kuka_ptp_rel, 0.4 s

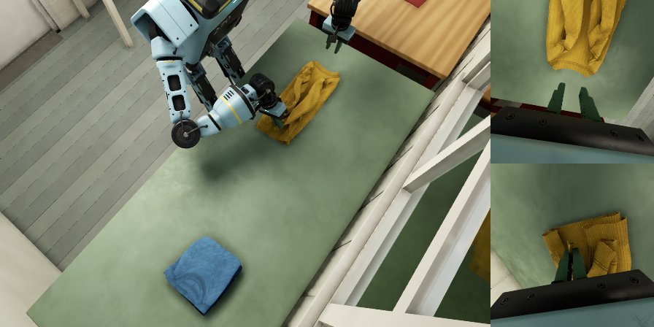R joints 69 40 -67 123 34 -92 -16, 456 -159 34, 42 1 -91, -91 4 -42, 5. L joints 103 46 -81 113 -97 94 -24, 454 204 130, 0 1 -100, -100 1 0, 28. Torso joints 433. Base. Camera 749 -710 1180, -24 28 -93, 80 60 -3

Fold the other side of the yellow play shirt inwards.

R: PTP_REL {A1 0.42, A2 -0.21, A3 0.24, A4 -0.23, A5 1.01, A6 -0.62, A7 -0.31}
R: GRIP(17.7)
L: PTP_REL {A1 1.40, A2 -0.98, A3 -1.35, A4 -2.24, A5 0.84, A6 -0.35, A7 2.93}
